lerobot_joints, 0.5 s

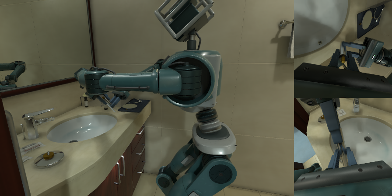R joints 94 61 -111 116 -90 22 -7, 485 -130 117, 43 66 -61, 84 -53 1, 23. L joints 88 3 -89 53 -55 78 14, 501 -101 153, -32 -53 -78, -42 -66 62, 24. Torso joints 350. Base. Camera 57 767 406, 21 -94 -25, -98 -22 -2
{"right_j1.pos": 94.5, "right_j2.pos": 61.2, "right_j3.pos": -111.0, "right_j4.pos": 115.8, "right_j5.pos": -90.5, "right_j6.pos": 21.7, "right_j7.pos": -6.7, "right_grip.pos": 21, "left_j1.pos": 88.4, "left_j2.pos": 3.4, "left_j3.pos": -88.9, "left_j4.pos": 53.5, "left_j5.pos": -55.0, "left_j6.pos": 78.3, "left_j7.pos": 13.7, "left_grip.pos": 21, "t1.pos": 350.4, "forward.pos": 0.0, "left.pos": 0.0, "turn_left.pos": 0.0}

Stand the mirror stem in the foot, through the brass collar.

{"right_j1.pos": 94.5, "right_j2.pos": 61.2, "right_j3.pos": -111.0, "right_j4.pos": 115.8, "right_j5.pos": -90.4, "right_j6.pos": 21.7, "right_j7.pos": -6.8, "right_grip.pos": 33, "left_j1.pos": 88.4, "left_j2.pos": 3.4, "left_j3.pos": -88.8, "left_j4.pos": 53.5, "left_j5.pos": -54.9, "left_j6.pos": 78.3, "left_j7.pos": 13.7, "left_grip.pos": 0, "t1.pos": 350.4, "forward.pos": 0.0, "left.pos": -0.1, "turn_left.pos": 0.0}
